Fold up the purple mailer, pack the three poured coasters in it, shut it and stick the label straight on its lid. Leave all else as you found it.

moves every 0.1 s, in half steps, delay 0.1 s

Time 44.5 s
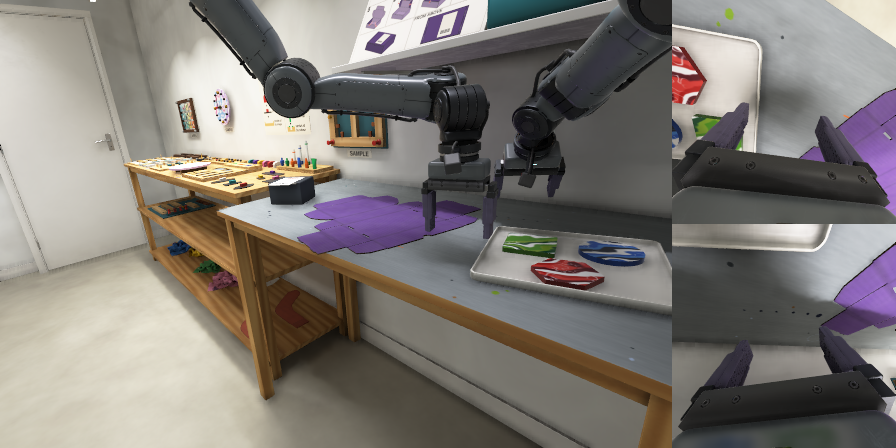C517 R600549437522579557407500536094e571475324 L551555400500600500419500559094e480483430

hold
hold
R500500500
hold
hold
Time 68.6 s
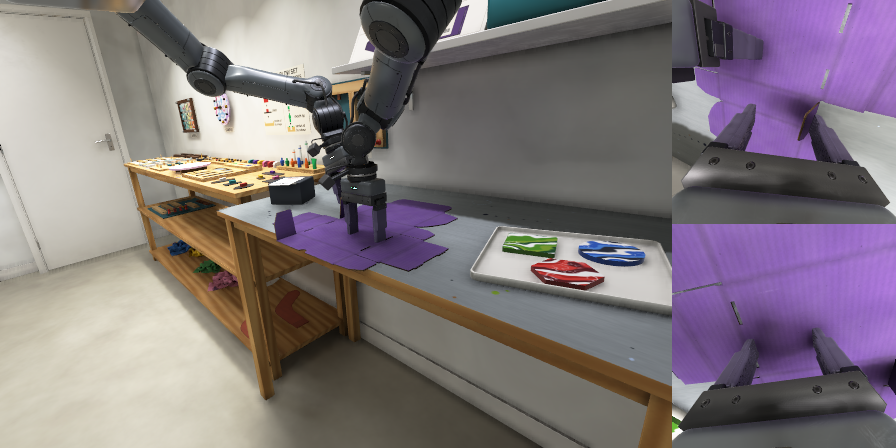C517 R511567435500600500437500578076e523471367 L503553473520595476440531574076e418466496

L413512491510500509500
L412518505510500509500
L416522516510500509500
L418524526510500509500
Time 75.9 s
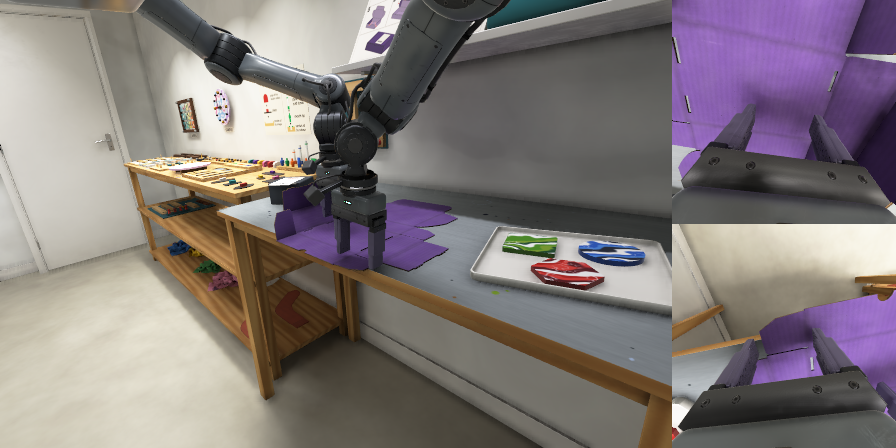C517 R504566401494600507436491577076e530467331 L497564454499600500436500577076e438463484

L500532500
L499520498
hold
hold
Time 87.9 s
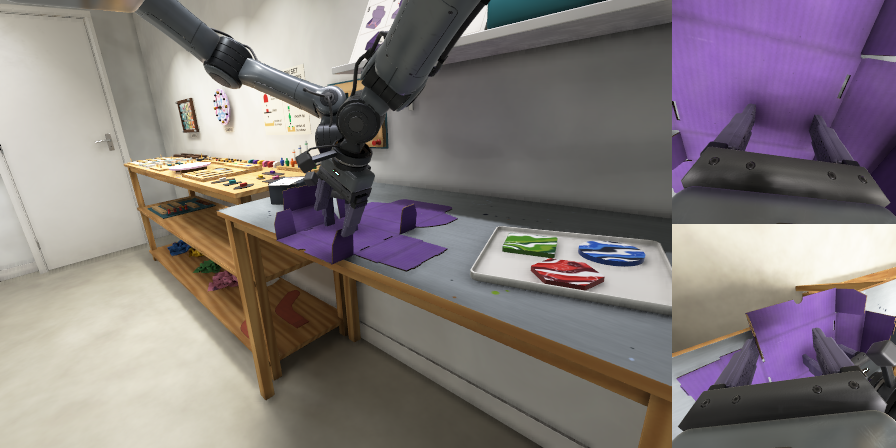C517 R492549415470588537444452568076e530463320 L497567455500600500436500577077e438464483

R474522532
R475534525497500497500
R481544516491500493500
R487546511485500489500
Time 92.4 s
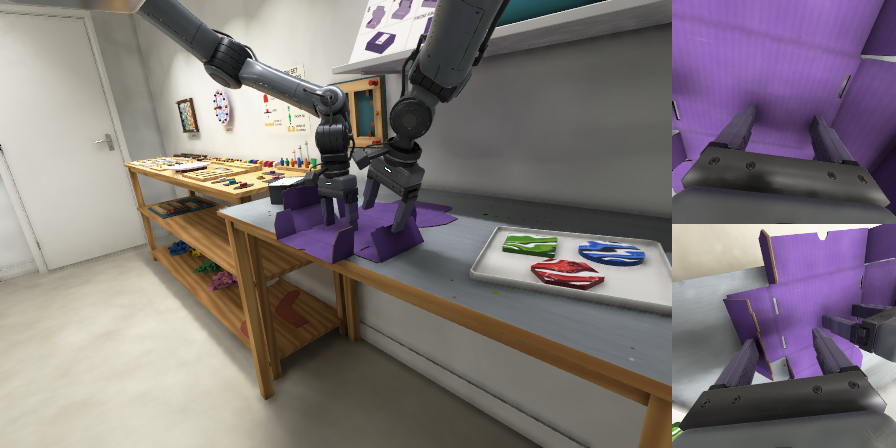C517 R518554421477593528441464572076e535462332 L497567455500600500436500577077e438464483

R553520432487500488500
R547538439490500491500
R519552473490500491500
R492554507487500490500
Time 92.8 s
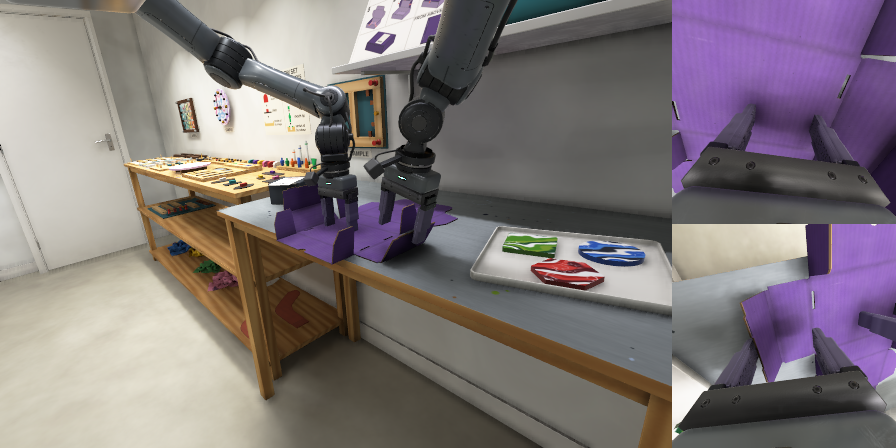C517 R527559409485597519439476575076e535460328 L497567455500600500436500577077e438464483

R472538533491500493500
R470516538494500496500
R471504535
R472502528e497506525
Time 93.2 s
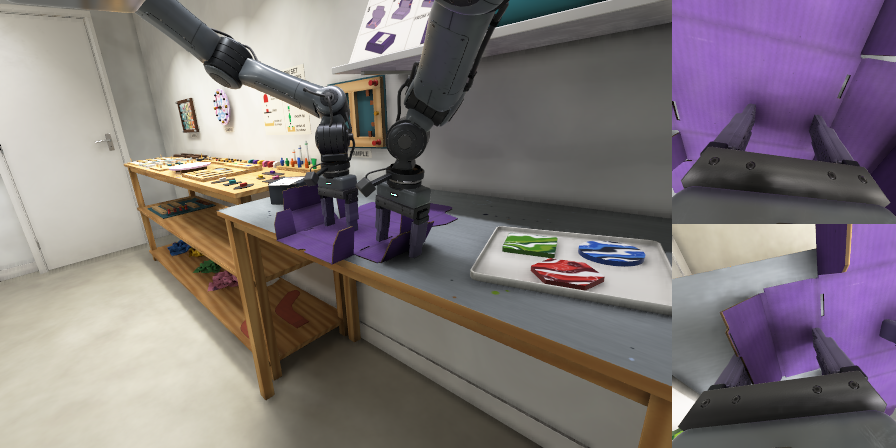C517 R524566413490599512438485577078e533465338 L497567455500600500436500577077e438464483

R485500512503500501500
R493494505506500504500
R493482505507500506500
R491472506509500507500
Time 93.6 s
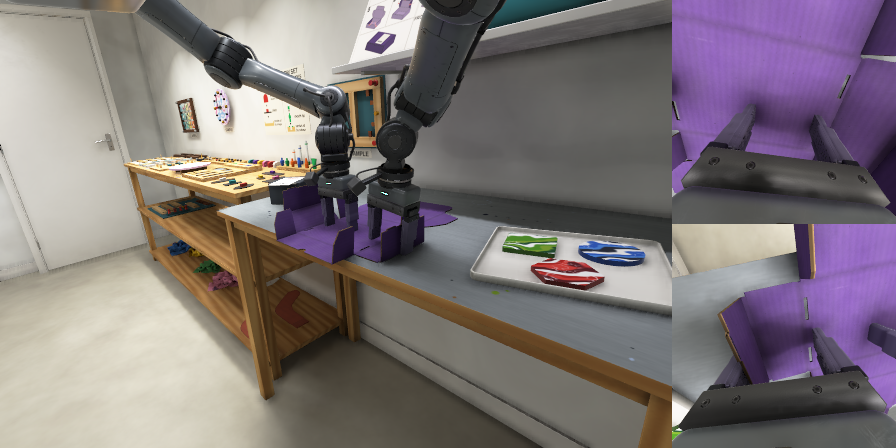C517 R521566417490599512438484577077e533466341 L497567455500600500436500577077e438464483

R489464511515500511500
R486456514519500516500
R478452521523500519500
R473450530526500522500
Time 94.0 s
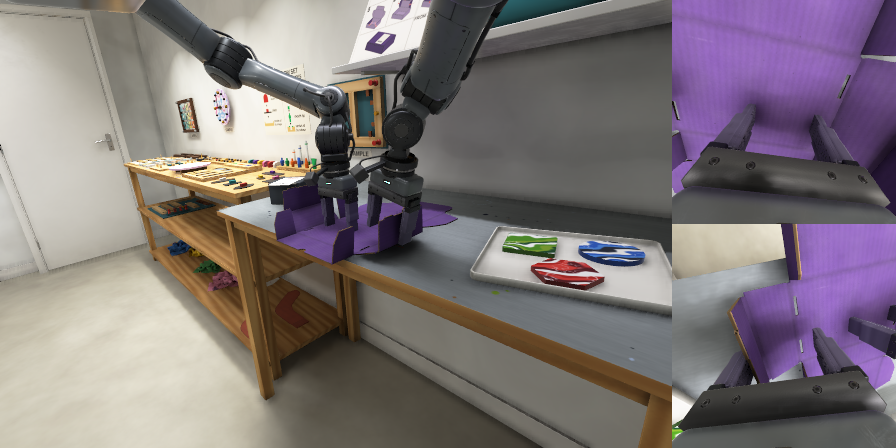C517 R520557418482596522440472575078e534463333 L497567455500600500436500577077e437464483

R467458537525498520500
R463468543519498516500
R458482547516500513500
R463496543513500510500
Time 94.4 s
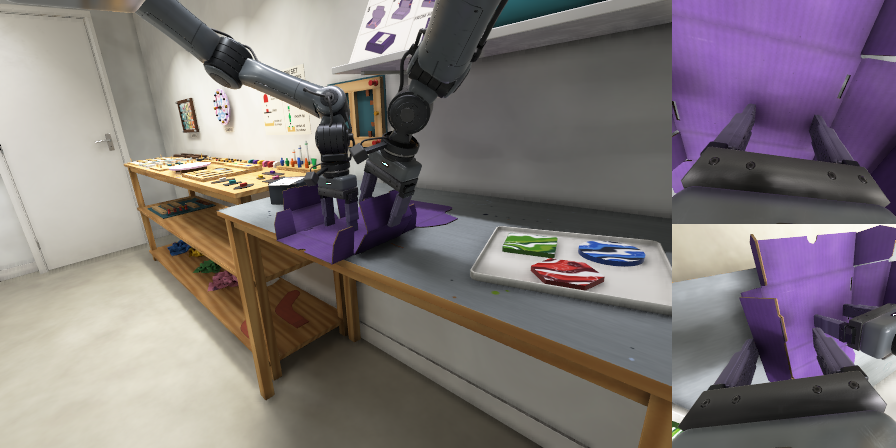C517 R515548424472590534444456570076e534462331 L497567455500600500436500577077e437464483

R491514506506500504500
R530514460499500498500e506484472
R550518437494500496500
R542510436493500494500
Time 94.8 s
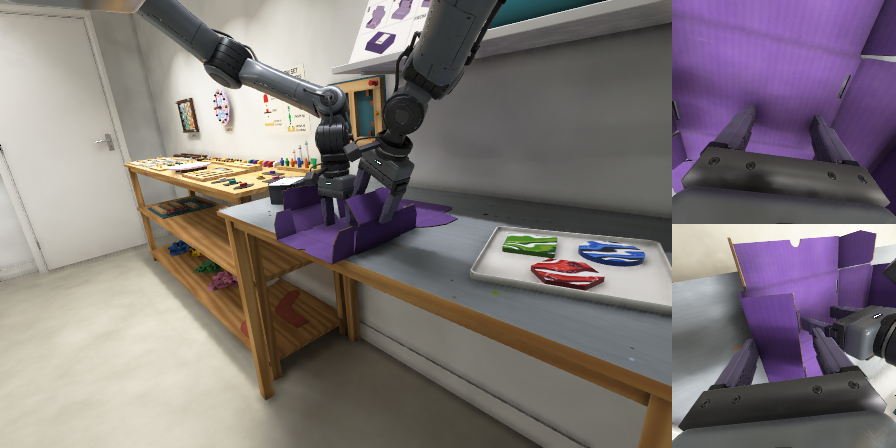C517 R515549425471589536444454569076e534462330 L497567455500600500436500577077e438464483

R500494434
R455482434
R445480448497500497500
R454482466496500495500
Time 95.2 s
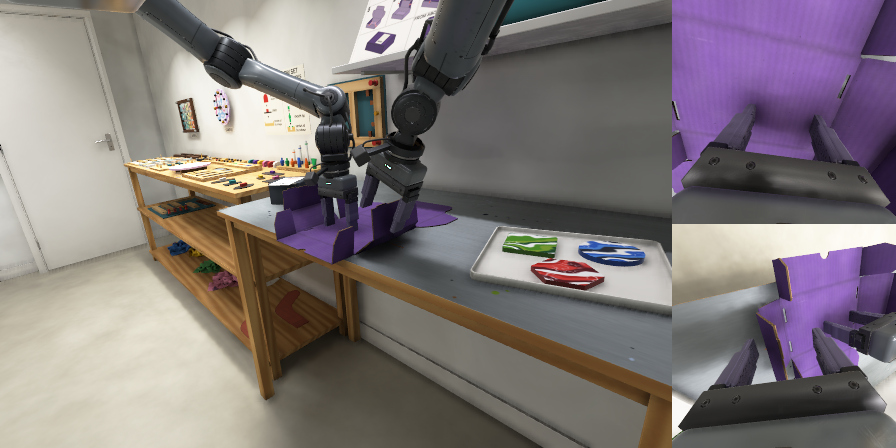C517 R513548409474591533443458571076e534457317 L497567455500600500436500577077e438464483

R459484473494500496500
R461486472493496494460
R463492476494474479500
R461498479494452464500e505508524
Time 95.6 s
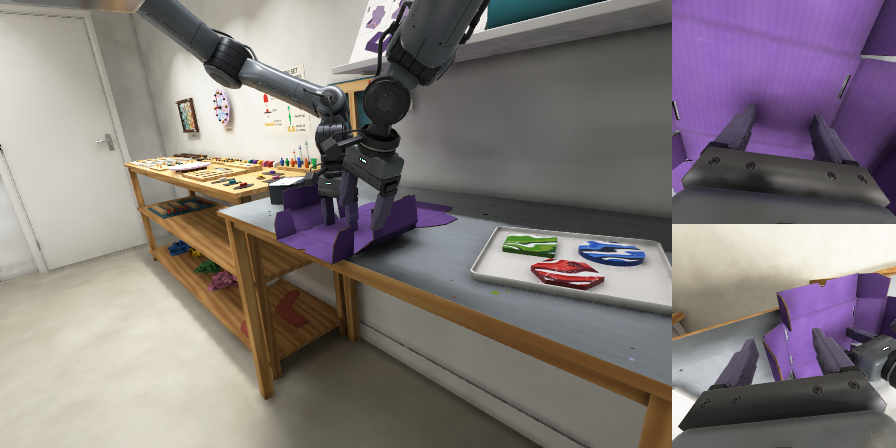C517 R504545404478594528438465570076e533457315 L497567455500600500436500577077e438464483

R461498483496442457500e505512535
R464498486495442455500
R465500492495442455500
R464502501495442455500
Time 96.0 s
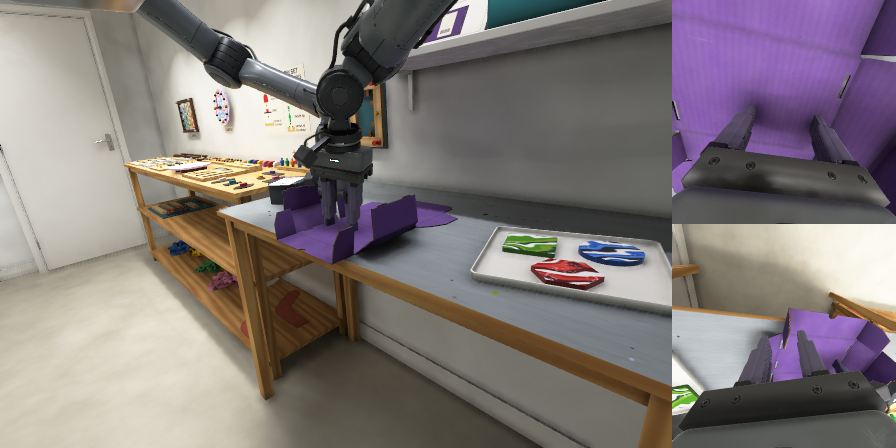C517 R497544401497598520410488542036e533459321 L497567455500600500436500577077e438464483

R467506509495442455500
R469506519495442455500e478542582
R474508526493442455500e470546581
R476510531495442455500e462542562
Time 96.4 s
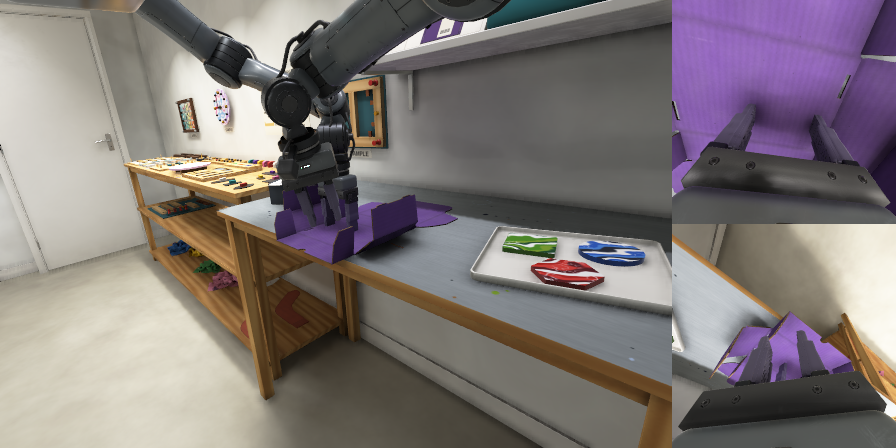C517 R489545403521595521403522498036e530468335 L497567455500600500436500577077e438464483

R475516529495442455500e481520566
R478522530494446457500e497498596
R480540531496458467500e496478631
R481560527498474479500e485472641
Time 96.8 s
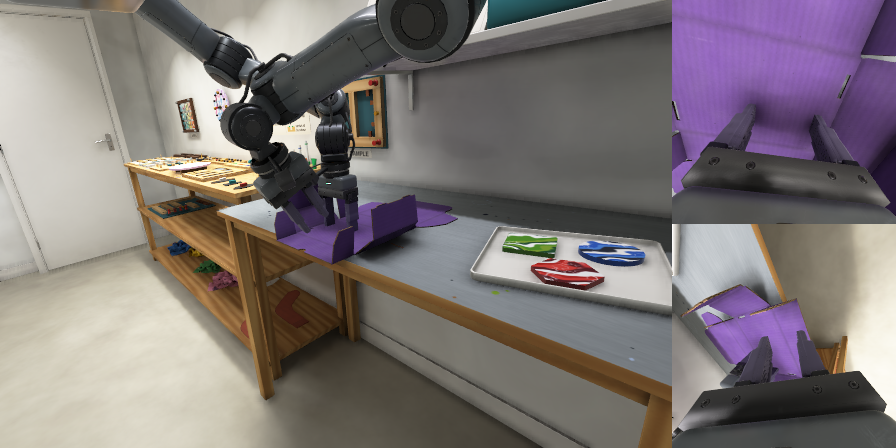C517 R483549411542585533428553455036e525471361 L497567455500600500436500577077e438464483

R492562518498488490500e479474616
R497554508
R499534503498500501500
R497514499
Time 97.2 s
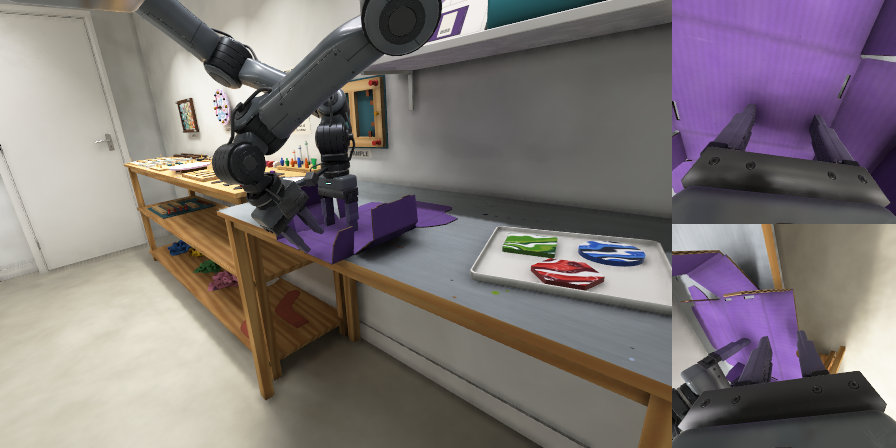C517 R482561416545581536437558449036e522467378 L497567455500600500436500577077e438464483

R499504496
R500502496
hold
hold
